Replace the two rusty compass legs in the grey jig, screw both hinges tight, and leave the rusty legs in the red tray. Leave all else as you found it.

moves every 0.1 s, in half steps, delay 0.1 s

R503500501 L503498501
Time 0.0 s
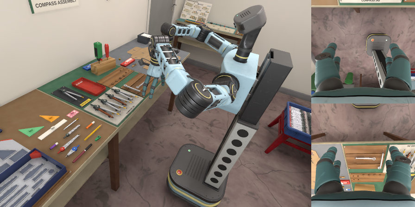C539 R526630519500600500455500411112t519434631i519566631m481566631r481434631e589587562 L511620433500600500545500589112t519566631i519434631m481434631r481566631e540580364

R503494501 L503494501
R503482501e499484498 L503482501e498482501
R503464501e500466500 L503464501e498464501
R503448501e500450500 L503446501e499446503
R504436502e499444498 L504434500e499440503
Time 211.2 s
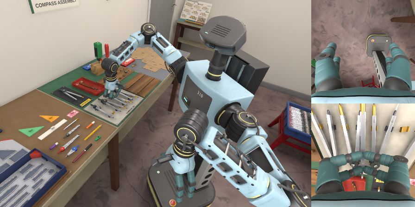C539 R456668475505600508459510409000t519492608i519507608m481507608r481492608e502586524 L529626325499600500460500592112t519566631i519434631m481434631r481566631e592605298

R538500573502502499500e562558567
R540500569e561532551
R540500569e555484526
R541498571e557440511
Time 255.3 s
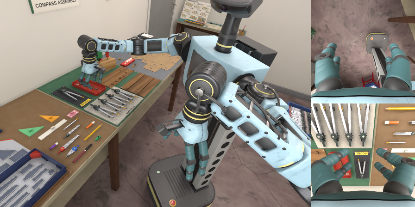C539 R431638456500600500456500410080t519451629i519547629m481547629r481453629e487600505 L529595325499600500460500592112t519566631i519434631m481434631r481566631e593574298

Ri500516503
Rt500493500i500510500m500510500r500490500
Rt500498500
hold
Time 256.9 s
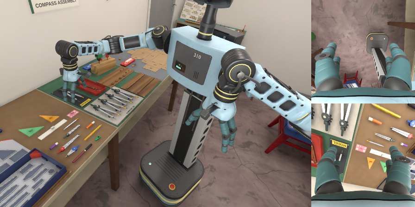C539 R415638435500600500489500401112t519434631i519566631m481566631r481434631e452600499 L552595346500600499431500573112t519566631i519434631m481434631r481566631e622574342

hold
hold
hold
hold
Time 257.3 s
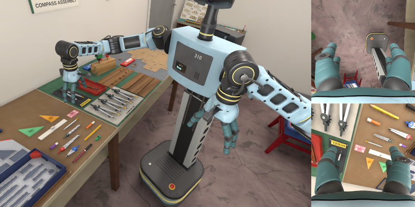C539 R416637434500600500489500401112t519434631i519566631m481566631r481434631e452600500 L553595344499600500431500573112t519566631i519434631m481434631r481566631e622574342

hold
hold
hold
R503492501t500504500i500495500m500495500r500505500
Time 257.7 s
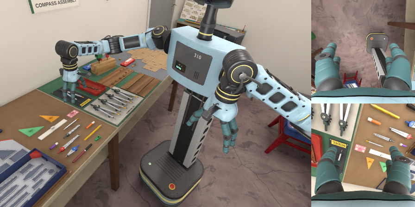C539 R416638434500600500489500401112t519434631i519566631m481566631r481434631e452600500 L552595345499600500432500573112t519566631i519434631m481434631r481566631e622574342

R501484502t500512500i500488500m500488500r500512500
R501470502
R501456502t500510499i500490499m500489499r500511499e492478495
R502440503t500510499i500490499m500490499r500511499e489460502
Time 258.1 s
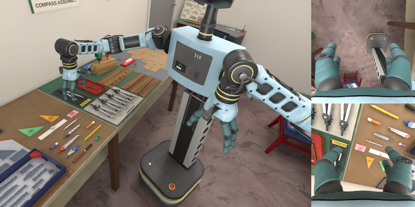C539 R416634434500600500489500401092t519446631i519554632m481554631r481445631e452598499 L552595345499600500432500573112t519566631i519434631m481434631r481566631e622574342

R502430511500504500500t500511500i500489500m500489500r500511500e488450508
R501430531500516500500t500511500i500488500m500489500r500512500e492448524
R500438555500532500500t500503500i500495500m500494500r500506500e498452544
R499456591500552500500t500503500i500497500m500496500r500504500
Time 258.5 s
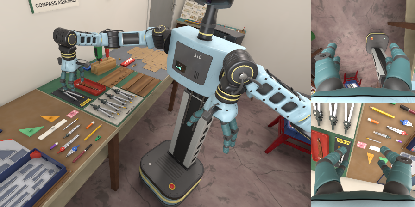C539 R416622438499600500481500402069t519458631i519543631m481543631r481458631e450590503 L553595345499600500432500573112t519566631i519434631m481434631r481566631e622574342

R498470623499566498500t500503500i500497500m500496500r500504500
R495484648499576498500t500507500i500491500m500491500r500509500
R495492665499580498500t500502500i500497500m500497500r500503500
R494498672500580500500t500499500m500501500r500499500
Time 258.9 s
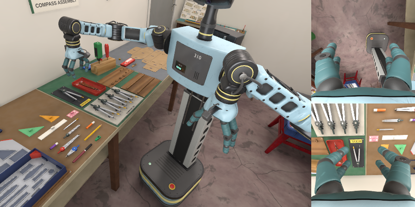C539 R415619460500600499444499417059t519462631i519538631m481537631r481463631e456585522 L552595345499600500432500573112t519566631i519434631m481434631r481566631e622574342

R495498674502580499500i500502500m500503500
R495498674502580499500i500502500
R494496672502582499500
R494498672502582499500
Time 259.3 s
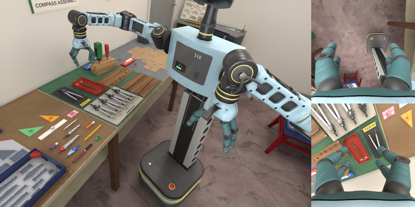C539 R413619489500600499412500452063t519460631i519539631m481539631r481460631e470572541 L552595345499600500432500573112t519566631i519434631m481434631r481566631e621574342

R494498672502582499500
R496498671500580500500
R495498674501580502500
R497498673501580502500
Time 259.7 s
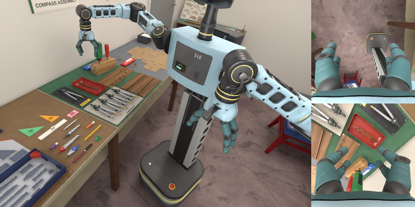C539 R412619518500600499400500497064t519460631i519540631m481539631r481460631e482563549 L552595345499600500432500573112t519566631i519434631m481434631r481566631e621574342

R497498669502580499500
R496498652502576499500
R496498631502570499500
R498498596503554501500
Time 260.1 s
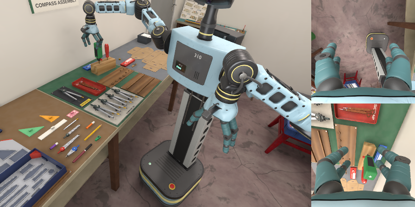C539 R411619545500600499409501541064t519460631i519540631m481540631r481460631e487560551 L552595345499600500432500573112t519566631i519434631m481434631r481566631e621574342

R500498562503538501500
R502498532503520501500
hold
hold
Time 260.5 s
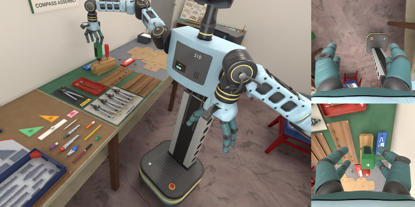C539 R411619553500600500417500556064t519460631i519540631m481540631r481460631e487560551 L552595345499600500432500573112t519566631i519434631m481434631r481566631e621574341

hold
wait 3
R503498498
hold
hold
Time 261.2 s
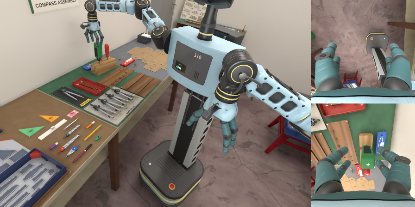C539 R411619553500600500417500556064t519460631i519540631m481540631r481460631e487560551 L552595345499600500432500573112t519566631i519434631m481434631r481566631e621574341

hold
R506498513t500505500i500495500m500495500r500505500
R509500525
R513502542t500501500i500499500m500499500r500501500
R515506550t500504499i500494499m500494499r500506499
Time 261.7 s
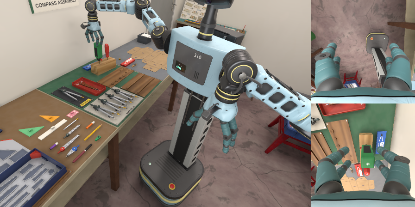C539 R411619555500600500417500556056t519464631i519536631m481536631r481464631e488560551 L552595345499600500432500573112t519566631i519434631m481434631r481566631e621574341

R513514546t500501500i500499500m500499500r500501500
R509526537t500504500i500494500m500494500r500506500
R507546522t500500501i500501500m500501500r500499500
R505564511i500501500r500499500
